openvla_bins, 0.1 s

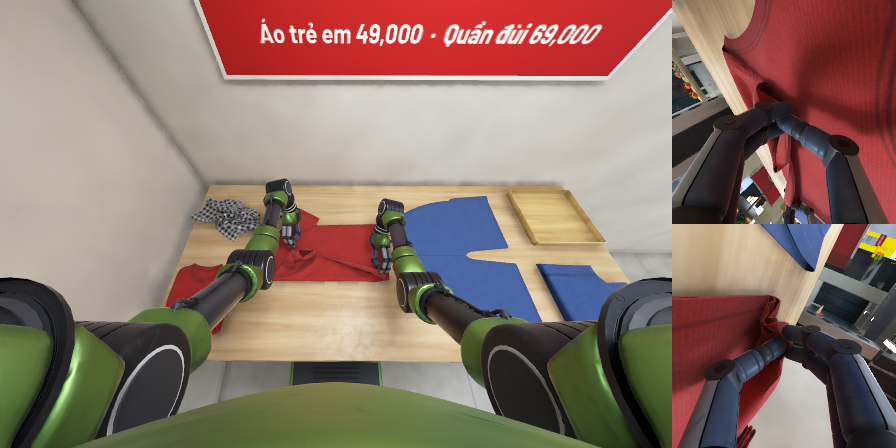R 174 178 857, 1 98 -17, 46 -16 -87, 0, tips 0 -5 141, 12 6 144, -12 6 143. L -179 84 922, 1 99 17, 38 -16 91, 0, tips 0 1 140, 12 0 143, -12 -4 144. Base. Head 0 57. Camera 1660, 0 -54 -84

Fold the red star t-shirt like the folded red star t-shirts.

128 128 127 128 128 128 0 128 128 128 128 128 128 128 128 128 129 128 125 128 128 128 0 128 128 128 128 128 128 128 128 128 128 128 128 128 128
